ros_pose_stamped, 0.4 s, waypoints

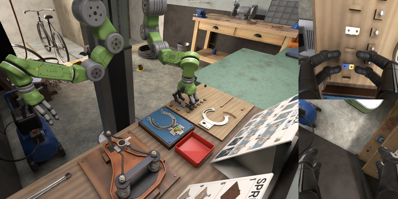R 69 -525 845, 0 0 -100, 87 50 0, 126, tips 18 -74 147, 18 74 147, -18 74 147, -18 -74 147. L 452 80 822, -1 9 -100, 100 8 0, 28, tips 18 22 131, 18 -22 131, -18 -22 130, -18 22 130. Base. Camera 838 -564 1365, -59 57 -58, 69 72 1
right_pose: {position: {x: 0.0692, y: -0.5248, z: 0.8447}, orientation: {x: -0.500, y: -0.866, z: -0.001, w: 0.002}}
right_gripper: {position: 0.1261}
right_thumb: {thumb_x: 0.0184, thumb_y: -0.0738, thumb_z: 0.1467}
right_index: {index_x: 0.0184, index_y: 0.0737, index_z: 0.1467}
right_middle: {middle_x: -0.0184, middle_y: 0.0737, middle_z: 0.1467}
right_ring: {ring_x: -0.0184, ring_y: -0.0737, ring_z: 0.1467}
left_pose: {position: {x: 0.4518, y: 0.0804, z: 0.8222}, orientation: {x: -0.679, y: -0.733, z: -0.028, w: 0.033}}
left_gripper: {position: 0.0281}
left_thumb: {thumb_x: 0.0185, thumb_y: 0.0220, thumb_z: 0.1309}
left_index: {index_x: 0.0184, index_y: -0.0222, index_z: 0.1310}
left_middle: {middle_x: -0.0184, middle_y: -0.0217, middle_z: 0.1305}
left_ring: {ring_x: -0.0184, ring_y: 0.0217, ring_z: 0.1304}
base: {forward: 0.0000, left: 0.0000, turn_left: 0.000}

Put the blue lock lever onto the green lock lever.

right_pose: {position: {x: 0.0691, y: -0.5247, z: 0.8448}, orientation: {x: -0.500, y: -0.866, z: 0.000, w: 0.002}}
left_pose: {position: {x: 0.4517, y: 0.0803, z: 0.8187}, orientation: {x: -0.678, y: -0.733, z: -0.031, w: 0.034}}
left_gripper: {position: 0.0266}
left_thumb: {thumb_x: 0.0185, thumb_y: 0.0191, thumb_z: 0.1309}
left_index: {index_x: 0.0184, index_y: -0.0192, index_z: 0.1310}
left_middle: {middle_x: -0.0184, middle_y: -0.0193, middle_z: 0.1304}
left_ring: {ring_x: -0.0184, ring_y: 0.0192, ring_z: 0.1304}
base: {forward: 0.0000, left: 0.0001, turn_left: 0.000}
